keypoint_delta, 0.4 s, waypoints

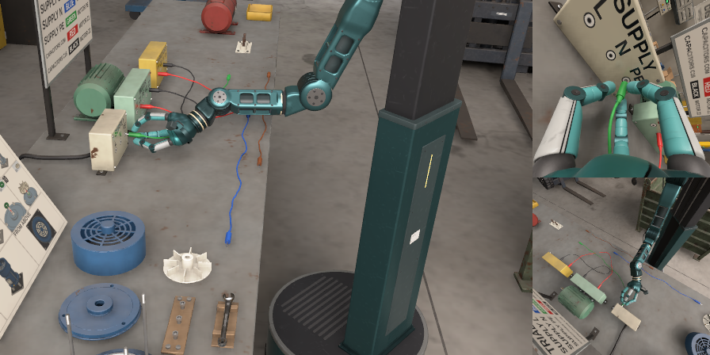R -310 766 1563, -97 24 4, -8 -49 87, 21, tips 0 -19 152, 16 9 152, -16 9 152. Base. Camera 815, 3 49 87, 100 -5 0

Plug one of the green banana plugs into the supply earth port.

R504501499500496509501505492t500506500i496498500m505497500 B500500500
